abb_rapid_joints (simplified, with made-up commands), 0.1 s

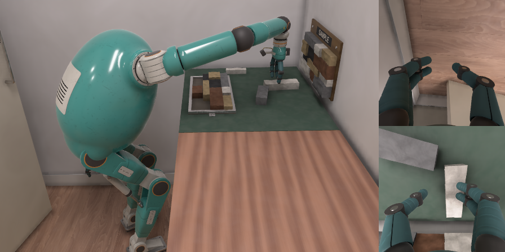R joints 131 52 -100 53 113 -86 -38, 676 -225 869, 0 0 -100, 43 90 0, 56, tips 0 -37 145, 12 36 147, -12 36 147. L joints 24 -9 120 54 18 -45 -63, -118 397 248, -3 7 -100, -48 -88 -5, 40, tips 0 29 146, 12 -28 147, -12 -28 147. Torso joints 330. Base. Camera -378 -1408 1484, 40 78 -49, 88 -47 -3
T_ROB_R: MoveAbsJ [131.0,51.8,-100.4,52.8,113.1,-85.8,-38.5], v10, fine, tool0;
T_ROB_R: g_MoveTo 55.7;
T_ROB_R: Set_thumb [0.0,-36.9,145.4];
T_ROB_R: Set_index [11.5,36.0,146.8];
T_ROB_R: Set_middle [-11.5,35.8,146.8];
T_ROB_L: MoveAbsJ [23.7,-8.7,119.8,53.8,17.7,-45.3,-63.4], v10, fine, tool0;
T_ROB_L: g_MoveTo 39.9;
T_ROB_L: Set_thumb [0.0,29.0,145.6];
T_ROB_L: Set_index [11.5,-28.0,146.6];
T_ROB_L: Set_middle [-11.5,-28.0,146.6];
Set_torso [330.4];
Set_base [0.0,0.0,0.0];

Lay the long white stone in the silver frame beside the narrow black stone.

T_ROB_R: MoveAbsJ [130.6,50.7,-100.3,50.9,113.2,-86.1,-39.4], v80, fine, tool0;
T_ROB_R: g_MoveTo 55.2;
T_ROB_R: Set_index [11.5,35.3,146.4];
T_ROB_R: Set_middle [-11.5,35.0,146.3];
T_ROB_L: MoveAbsJ [23.9,-8.7,119.8,54.0,17.2,-45.3,-63.0], v30, fine, tool0;
T_ROB_L: g_MoveTo 40.3;
T_ROB_L: Set_thumb [0.0,28.7,145.8];
T_ROB_L: Set_index [11.5,-28.3,146.7];
T_ROB_L: Set_middle [-11.5,-28.3,146.7];
Set_base [9.8,4.2,0.0];
